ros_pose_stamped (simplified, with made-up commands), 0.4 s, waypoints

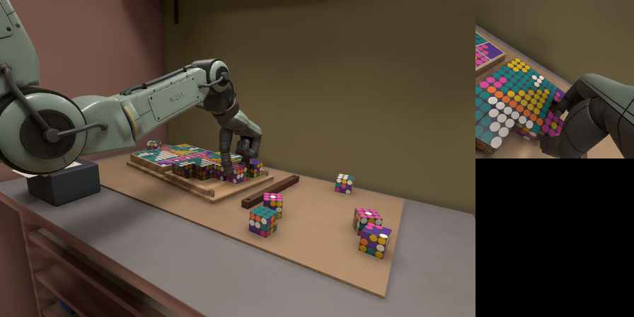R 634 -200 58, 0 0 -100, 89 -46 0, 22, tips 20 27 149, 20 84 150, 8 55 76, -13 52 68. Base. Camera -70 -377 296, 93 23 -28, 25 -97 4
pose: {position: {x: 0.6341, y: -0.1999, z: 0.0585}, orientation: {x: -0.855, y: -0.518, z: 0.001, w: 0.001}}
gripper: {position: 0.0225}
thumb: {thumb_x: 0.0203, thumb_y: 0.0275, thumb_z: 0.1486}
index: {index_x: 0.0198, index_y: 0.0836, index_z: 0.1498}
middle: {middle_x: 0.0082, middle_y: 0.0545, middle_z: 0.0760}
ring: {ring_x: -0.0134, ring_y: 0.0517, ring_z: 0.0676}
base: {forward: 0.0000, left: 0.0000, turn_left: 0.000}

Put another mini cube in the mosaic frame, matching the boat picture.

pose: {position: {x: 0.6341, y: -0.1999, z: 0.0564}, orientation: {x: -0.855, y: -0.518, z: -0.003, w: -0.003}}
gripper: {position: 0.0271}
thumb: {thumb_x: 0.0202, thumb_y: 0.0237, thumb_z: 0.1488}
index: {index_x: 0.0199, index_y: 0.0872, index_z: 0.1499}
middle: {middle_x: 0.0083, middle_y: 0.0546, middle_z: 0.0760}
ring: {ring_x: -0.0134, ring_y: 0.0518, ring_z: 0.0676}
